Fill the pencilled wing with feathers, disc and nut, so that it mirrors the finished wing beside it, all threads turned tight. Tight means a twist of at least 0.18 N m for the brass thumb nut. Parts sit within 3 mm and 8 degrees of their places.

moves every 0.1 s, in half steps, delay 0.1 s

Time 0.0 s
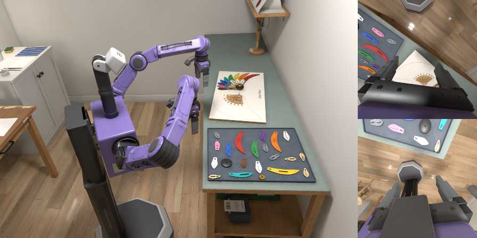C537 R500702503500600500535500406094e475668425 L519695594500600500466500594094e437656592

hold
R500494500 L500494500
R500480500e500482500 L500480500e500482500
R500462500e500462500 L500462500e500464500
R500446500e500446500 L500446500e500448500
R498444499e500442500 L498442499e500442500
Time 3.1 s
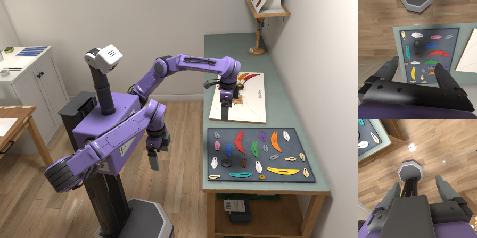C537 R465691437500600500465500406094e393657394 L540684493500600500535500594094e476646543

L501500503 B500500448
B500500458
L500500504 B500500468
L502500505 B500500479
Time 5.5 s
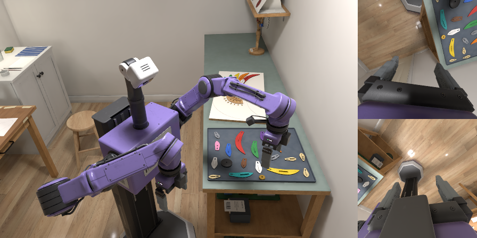C537 R481692394500600500438501421094e402657375 L568684425500600501562500579094e523646494

hold
hold
L501500498
hold
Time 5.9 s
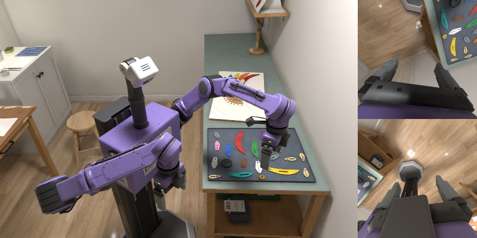C537 R482691395500600500439500421094e402657375 L569684427500600500561500579094e523646495

hold
hold
hold
hold
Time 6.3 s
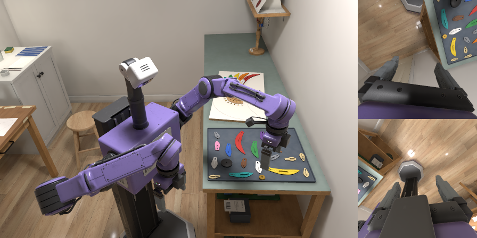C537 R482691395500600500439500421094e402657375 L569684427500600500561500579094e523646495

hold
hold
L498500499499500502500
L495502493496498505500
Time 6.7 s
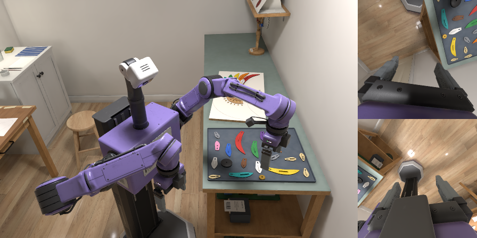C537 R481691395500600500439500421094e402657375 L569684427500600500561500579094e523646495

L488504483490494506500
L480506472483490512500
L470508461479486516500
L462508450471480524500
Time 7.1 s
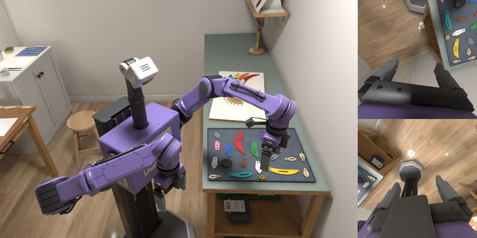C537 R482691395500600500439500421094e402657375 L567685423495600493558509581094e524646496

L456504439466476528500
L450498429461470534500
L447490421456466541500
L443480412452460548500
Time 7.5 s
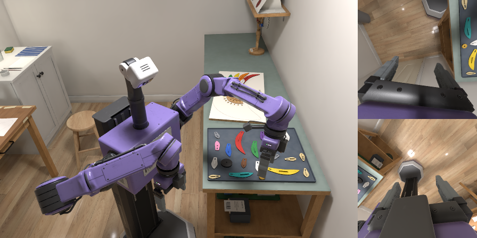C537 R482691395500600500439500421094e402657375 L560685414483596476545529584094e525645498

L443466408450454556500
L446452405450448562500
L453438406451442569500
L464426409452436576500
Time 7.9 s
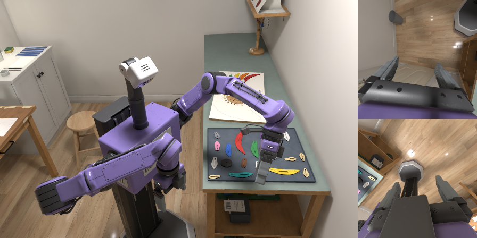C537 R482691395500600500439500421094e402657375 L552681400467578447511559580094e527644502

L477416415453430584500
L494412426456426590500
L513412437460422596500
L532420453466420601500e520498545
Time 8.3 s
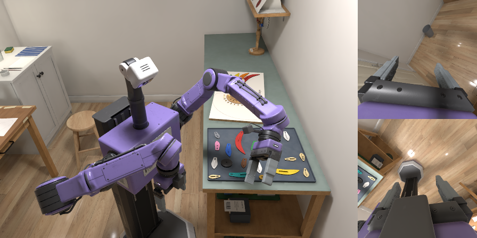C537 R482691395500600500439500421094e402657375 L548667386466541415448567553094e529643507

L549434468471418606500
L562454486477416611500
L570480503484414615500
L572516522493414624500
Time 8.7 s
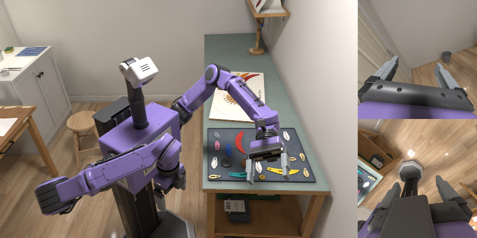C537 R482691395500600500439500421094e402657375 L556658382492515402404527512094e532643515

L570568543504410638500
L573626574512406653500e531516555
L586656611517402648500e544528570
L605662649518402627500e555544589
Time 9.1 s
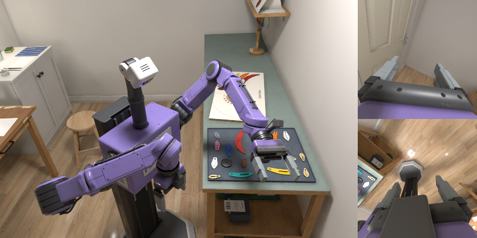C537 R481691395500600500439500421094e402657375 L566668388522523405412463471094e536645523

L614652680520404605500e554552600
L606642698521406588500e550562607
L584636706522408582500e543568608
L559632707523412576500e536574604
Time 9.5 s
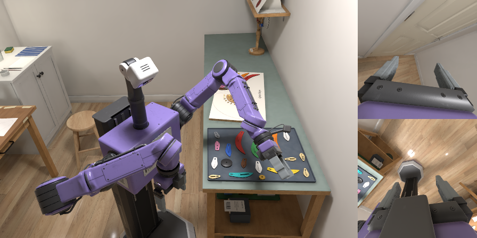C537 R482691395500600500439500421094e402657375 L583691415544551427471431434094e544653539

L532628703522416573500e527578600
L508620698524420570500e518578596
L486612689523422567500e512580590
L469600678523426562500e504578582
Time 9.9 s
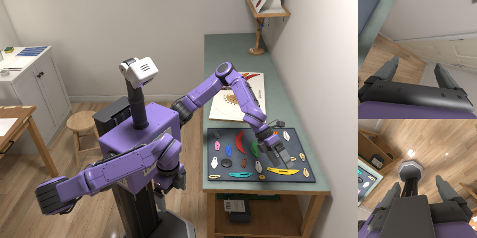C537 R482691395500600500439500421094e402657375 L588711446545577455529439426094e548666555

L453590664521430557500e499576575
L445578649521436553500e494572568
L439568635520442550500e491568560
L435556620520446545500e488562552
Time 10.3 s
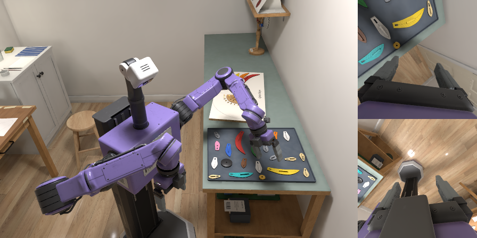C537 R482691395500600500439500421094e402657375 L581725471531592478570462440094e547678567

L436548604518452540500e485558548
L438540590517458537500e485550539
L443532577516464532500e486546533
L450524562514470527500
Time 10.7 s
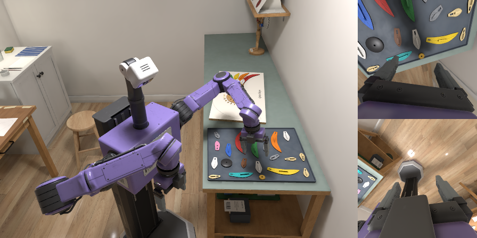C537 R482691395500600500439500421094e402657375 L571732487513599492589485458094e545687574

L458518551512474521500
L468512538508480515500
L476508526505486512500
hold
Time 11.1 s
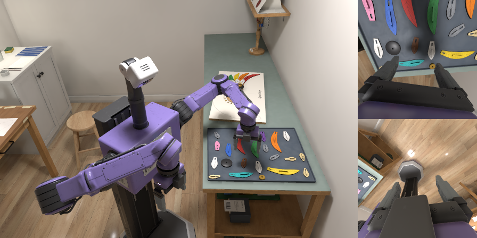C537 R482691395500600500439500421094e402657375 L564735495502600499595497470094e543691577

hold
hold
hold
L500500500502500501460
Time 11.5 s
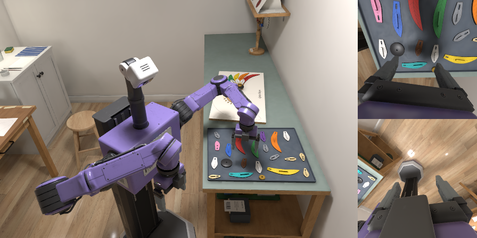C537 R482691395500600500439500421094e402657375 L563736496500600500596500472094e543692577

L500500500502500501460
L500500500500500500460
L500500500500500500460
L500500500500500500466
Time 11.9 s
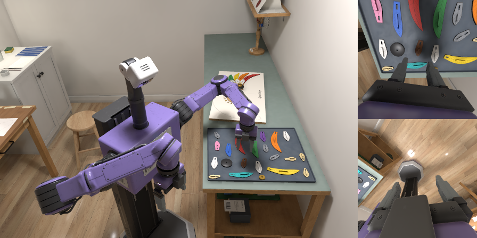C537 R482691395500600500439500421094e402657375 L563736496500600500596500472020e543691577

hold
hold
hold
L503520504
L505544504
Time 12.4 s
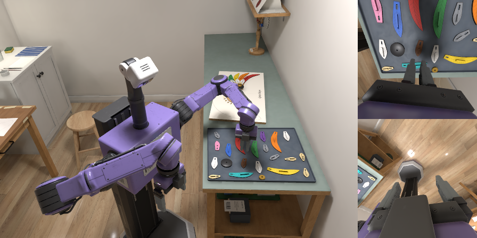C537 R482691395500600500439500421094e402657375 L563736496500600500596500472015e543691577

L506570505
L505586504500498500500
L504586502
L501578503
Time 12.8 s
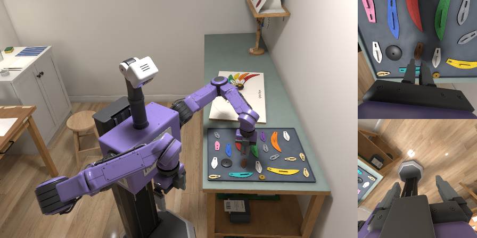C537 R482691395500600500439500421094e402657375 L564748497500600500596500472015e543694578

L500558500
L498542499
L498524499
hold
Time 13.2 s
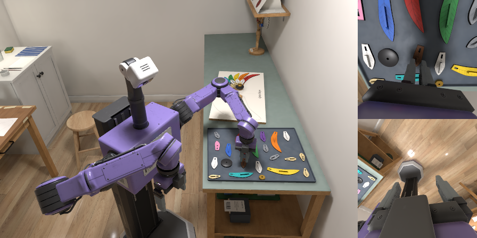C537 R482691395500600500439500421094e402657375 L564756497500600500596500473015e543696578

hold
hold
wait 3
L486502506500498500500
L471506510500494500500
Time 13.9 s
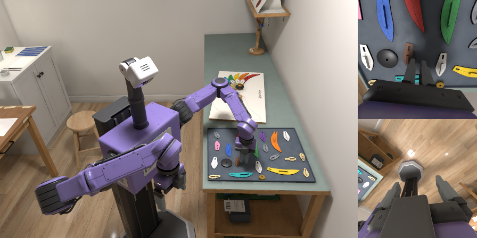C537 R482691395500600500439500421094e402657375 L564756497500600500596500473015e542696578

L460516514500492500500
L461526512
L471530508500496500500
L484528506
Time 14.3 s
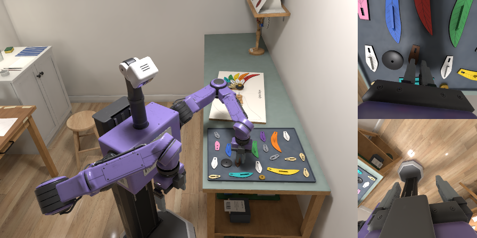C537 R481691395500600500439500421094e402657375 L558759499500600500597500476015e540700581

L493520501500498500500
L497512501
hold
hold
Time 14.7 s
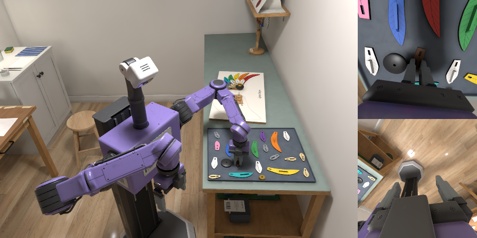C537 R482691395500600500439500421094e402657375 L557762499500600500597500477015e540700581

hold
L500504500500500500485
hold
hold
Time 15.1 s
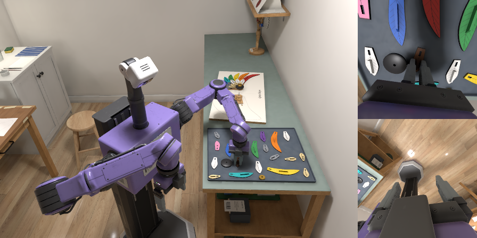C537 R481691395500600500439500421094e402657375 L557762499500600500597500477005e540700581

hold
L500500500
L500480500
L502456505500502500500
L512426526500510500500
L525410554500520500500
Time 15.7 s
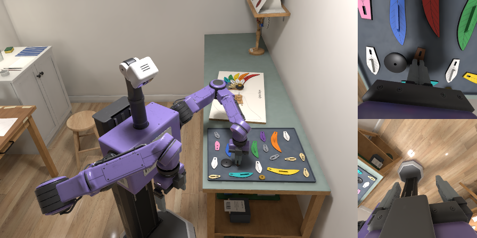C537 R482691395500600500439500421094e402657375 L557758500500600500597500476005e539701582

L540418591500534500500
L549440622502544501500
L554466644502550501500
L553484657502552501500
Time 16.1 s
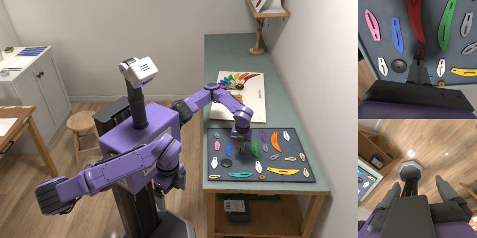C537 R482691395500600500439500421094e402657375 L564746513500600499591499460005e528712589

L549494664502552501500
L545498669503552499500
L539500670503552499500
L534500672503550499500
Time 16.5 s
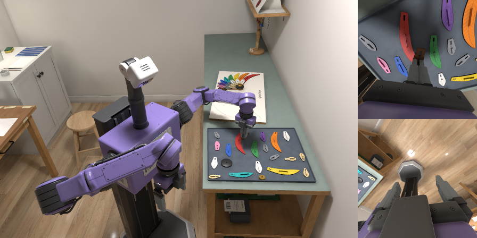C537 R482691395500600500439500421094e402657375 L571745537500600499577499436005e514716596

L527500673503550499500
L522498673503548499500
L515498674503548499500
L509498673503548499500
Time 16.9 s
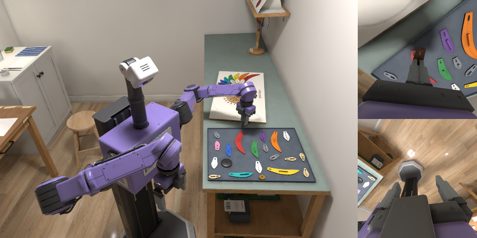C537 R482691395500600500439500421094e402657375 L576745564500600499558499418005e502714599

L503500675503548499500
L497500674503546499500
L491500674503546499500
L486498674503546499500
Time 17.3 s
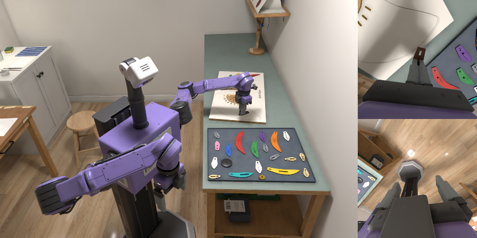C537 R482691395500600500439500421094e402657375 L577745590500600499536499407005e495709601

L480498673503546499500
L474498672503546499500
L466500670503544499500
L460500668501544498500
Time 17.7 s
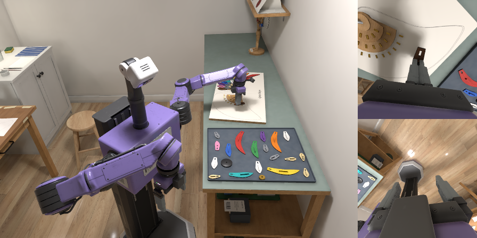C537 R482691395500600500439500421094e402657375 L574745616500600499512499401005e493704602

L457500661501542498500
L455498652503540499500
L456498636503536499500
L457498619503532499500
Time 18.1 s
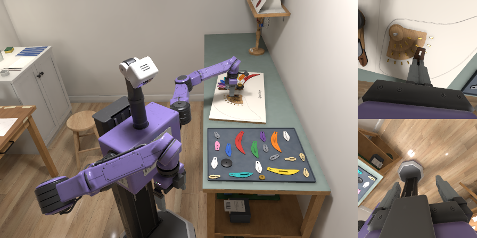C537 R482691395500600500439500421094e402657375 L568745641500600499490499400005e495700602

L461500599503528499500
L466500579502522501500
L474500558502518501500
L482498542502512501500
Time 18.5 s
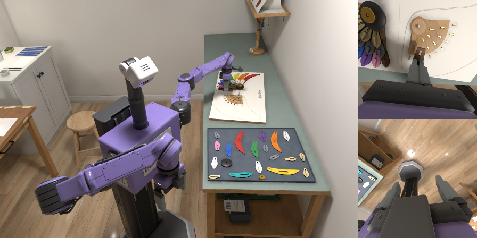C537 R482691395500600500439500421094e402657375 L561745657500600499475499403005e499697601

L490498524
hold
L498500504
hold
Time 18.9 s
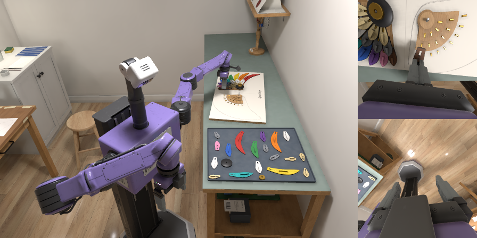C537 R482691395500600500439500421094e402657375 L560745660500600500472500404005e501697601

hold
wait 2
L486506506
L474514512
L466532515
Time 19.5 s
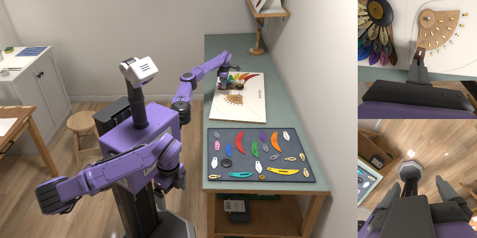C537 R482691395500600500439500421094e402657375 L558746661500600500472500404005e500697601

L469544514
L478550509
L487548505
L492540503
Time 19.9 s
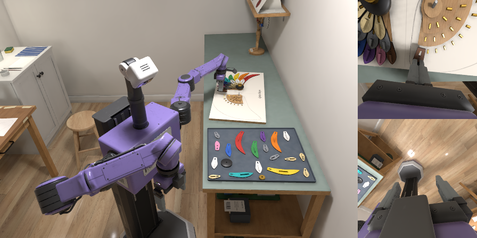C537 R482691395500600500439500421094e402657375 L555753662500600500472500404005e497701601

L497530501
hold
L500508500
hold
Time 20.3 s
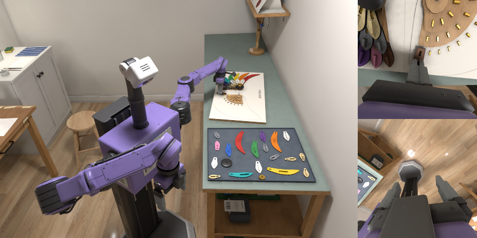C537 R482691395500600500439500421094e402657375 L554756662500600500472500404005e497703601

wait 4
L498504499
L498508499
L498514499
L500516500
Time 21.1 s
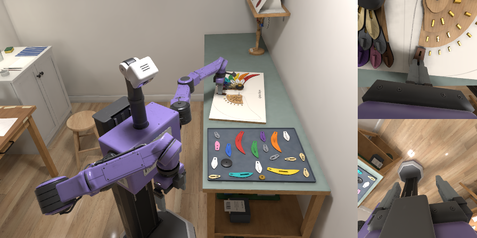C537 R482691395500600500439500421094e402657375 L554757662500600500472500404005e497703601

hold
hold
L500504500
hold
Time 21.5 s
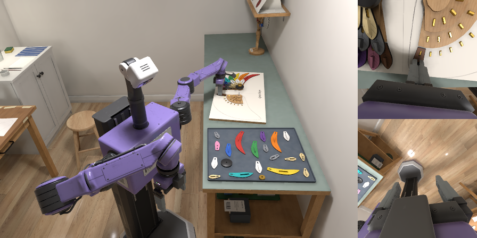C537 R481691395500600500439500421094e402657375 L554759662500600500472500404005e497704601

hold
L500500500
hold
hold
hold
L500500500500500500511
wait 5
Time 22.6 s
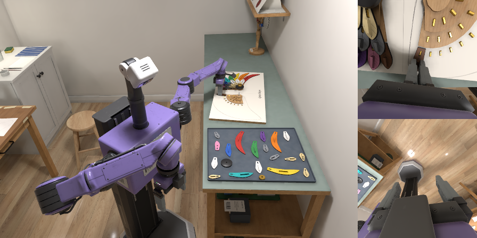C537 R482691395500600500439500421094e402657375 L554759662500600500472500404016e497704601

L500494500
L500474500
L506452487500508500500
L521436457500522500500
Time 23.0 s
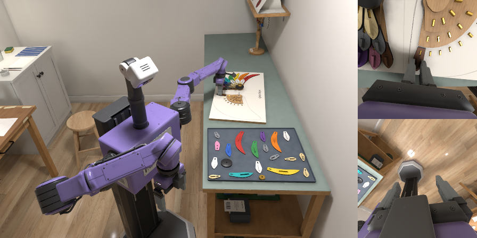C537 R482691395500600500439500421094e402657375 L554756662500600500471500404016e496702601

L539434421500542500500
L554446389500558500500
L565464367500570500500
L569482354500574500500
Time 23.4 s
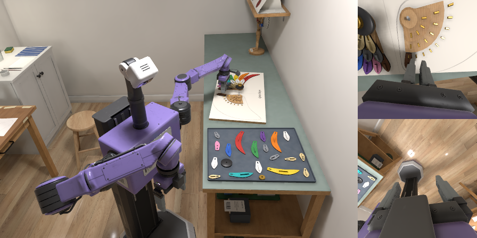C537 R481691395500600500439500421094e402657375 L562747648500600501448501415016e492698602

L570492347499578502500
L567498344497578501500
L566500343497578501500
L564500342498578499500
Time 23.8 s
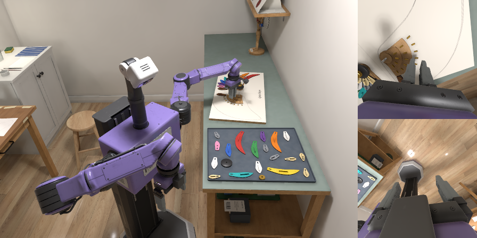C537 R482691395500600500439500421094e402657375 L573746622500600501415500447016e492697602

L563500339498578499500
L561500338498578499500
L558500339498578499500
L554500339500578500500
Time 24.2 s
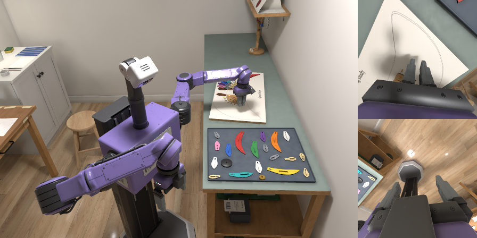C537 R482691395500600500439500421094e402657375 L582746600500600500402500481016e498697601

L552500338500578500500
L550500338499578502500
L549500337497578501500
L546500338497576501500
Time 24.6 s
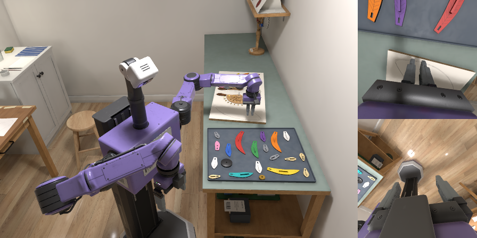C537 R482691395500600500439500421094e402657375 L591746572500600500404500528016e510697599

L542500336498576499500
L540500337500578500500
L538500336500578500500
L536500335500578500500
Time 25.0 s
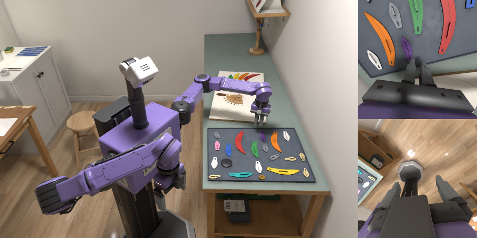C537 R482691395500600500439500421094e402657375 L596746550500600501420499561016e525698593

L536500335498578499500
L534500334498578499500
L531500332498580499500
L528500333498580499500
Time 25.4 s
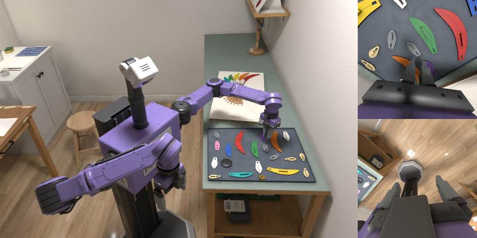C537 R482691395500600500439500421094e402657375 L602746521500600500457500590016e540699581

L524502336498578499500
L522506341500576500500
L520512354499570497500e563512393
L517522370499562497500
